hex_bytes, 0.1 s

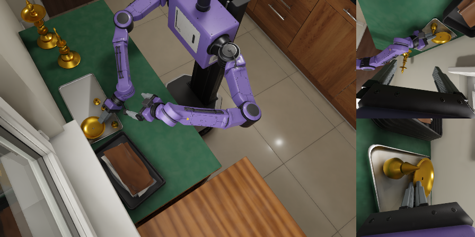R -299 1313 565, -59 57 -58, -41 -82 -39, 7. L -104 1077 541, -67 58 47, -57 0 -82, 93. Base. Camera 1335, 6 91 41, 100 -7 0

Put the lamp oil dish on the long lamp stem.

7FC8077F5800800800FEF80080080080080080001E800800800
